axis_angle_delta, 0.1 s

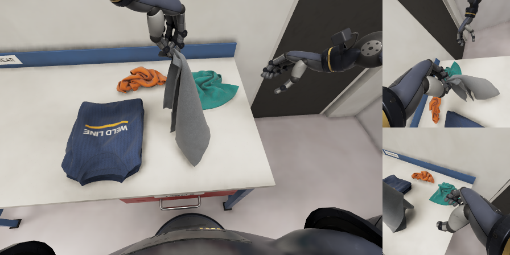R 507 -298 1097, -10 55 -83, 98 18 0, 60, tips 15 10 124, 21 84 125, 4 84 125, -13 85 122, -28 87 109. L 473 3 1248, 3 -4 -100, -60 80 -5, 1, tips 19 -42 122, 21 -60 126, 4 -56 124, -12 -53 122, -27 -55 110. Base. Head -6 57. Camera 120 -7 1481, 54 -5 -84, -10 -100 0

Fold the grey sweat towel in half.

right position: 0.0 0.0 2.1; gripper: 6.0; thumb: 0.0 0.0 0.0; index: 0.0 0.0 0.0; middle: 0.0 0.0 0.0; ring: 0.0 0.0 0.0; little: 0.0 0.0 0.0
left position: 0.0 0.0 2.1; rotation: -0.39 -0.20 -0.90 0.1; gripper: 0.0; thumb: -0.2 -1.4 -0.6; index: 0.0 1.2 -0.5; middle: 0.0 0.2 -0.1; ring: 0.0 0.0 0.0
base: 0.0 0.0 0.0
